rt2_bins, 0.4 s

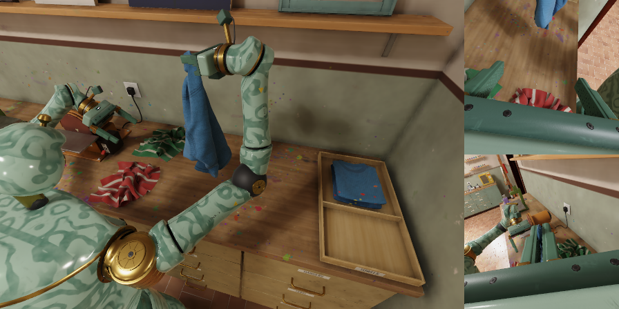R 523 -205 532, 31 94 -17, 95 -32 0, 5. L 482 74 265, 5 -81 -58, -100 -7 0, 110. Base. Camera -17 -499 738, 70 22 -68, 29 -96 -1

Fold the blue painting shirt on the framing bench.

0 119 139 126 128 128 171 239 125 125 131 125 128 125 0 128 128 128
